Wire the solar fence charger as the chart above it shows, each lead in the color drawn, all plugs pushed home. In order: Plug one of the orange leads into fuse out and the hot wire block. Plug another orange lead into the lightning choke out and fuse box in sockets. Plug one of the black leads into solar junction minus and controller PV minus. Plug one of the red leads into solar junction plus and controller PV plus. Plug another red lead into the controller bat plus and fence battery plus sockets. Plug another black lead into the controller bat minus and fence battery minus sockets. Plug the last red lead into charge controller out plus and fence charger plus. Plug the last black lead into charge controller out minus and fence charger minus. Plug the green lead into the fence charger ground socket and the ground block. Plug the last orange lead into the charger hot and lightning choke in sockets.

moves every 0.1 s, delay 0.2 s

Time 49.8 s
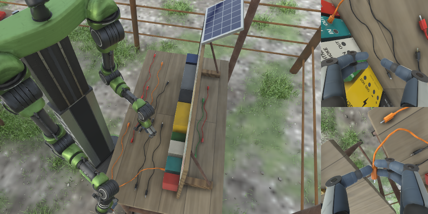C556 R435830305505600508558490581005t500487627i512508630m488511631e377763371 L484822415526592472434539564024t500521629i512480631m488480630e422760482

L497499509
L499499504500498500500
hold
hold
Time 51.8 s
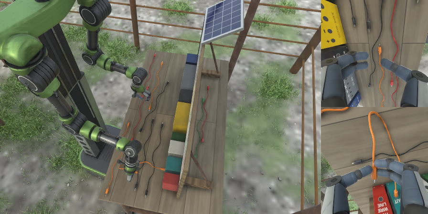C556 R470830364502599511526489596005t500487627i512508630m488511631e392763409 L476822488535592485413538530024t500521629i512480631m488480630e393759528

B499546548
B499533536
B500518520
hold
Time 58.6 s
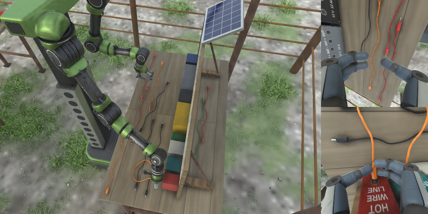C556 R498840346501600510513490599005t500488627i512508630m488511631e434753407 L477822523537592490409538516024t500521629i512480631m488480630e390759549

hold
R502498500
R504498499
R505498499
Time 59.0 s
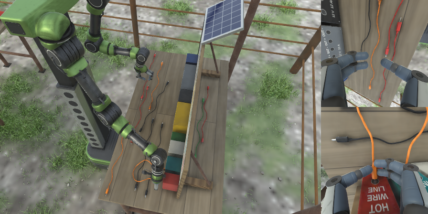C556 R498840346501600510513490599005t500488627i512508630m488511631e434753407 L477822523537592490409538516024t500521629i512480631m488480630e390759549

R506498499
R506498499
hold
hold
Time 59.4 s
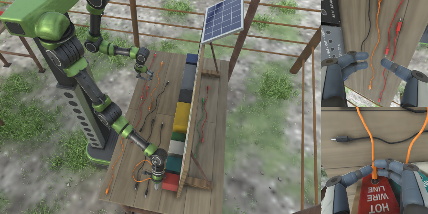C556 R498840346501600510513490599005t500488627i512508630m488511631e435753406 L477822523537592490409539516024t500521629i512480631m488480630e390759549

hold
R502498499t500506497i500496498m500493496
R499499499500500500500t500500499i500503499m500499497
R498499499t500494502i500510501m500506499
Rt500491502i500512501m500508499
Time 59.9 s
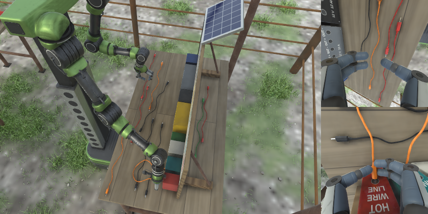C556 R498840346501600510513490599007t500487627i512509629m488513631e435753406 L477822523537592490409538516024t500521629i512480631m488480630e390759549

Rt500491502i500511501m500508500
Rt500495501i500505500m500505500
Rt500499500i500502500m500502500
R499498501
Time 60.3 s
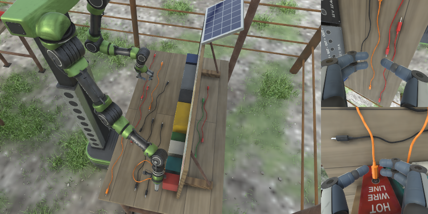C556 R498840345501600510513490599025t500478629i512520630m488521630e435753406 L478822523537592490409538516024t500521629i512480631m488480630e390759549

Rm500499500
R500498500
hold
hold
hold
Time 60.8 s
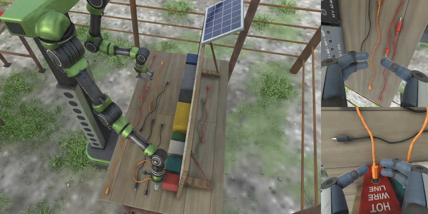C556 R498840345501600510513490599024t500479629i512520630m488520630e435753406 L478822523537592490409538516024t500521629i512480631m488480630e390759549

Rt500504500i500496500m500496500
Rt500505500i500495500m500495500
Rm500495500
Rt500505500i500495500m500495500
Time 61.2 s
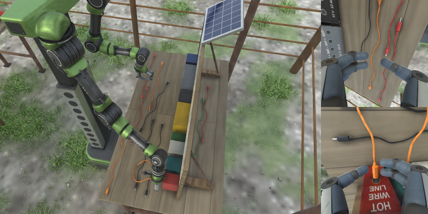C556 R498840345501600510513490599019t500482629i512517630m488517630e435753406 L478822523537592490409538516024t500521629i512480631m488480630e390758549

Rt500505500i500495500m500495500
Rt500505500i500495500m500501500
Rt500502500i500495500m500501500
Rt500499500i500495500
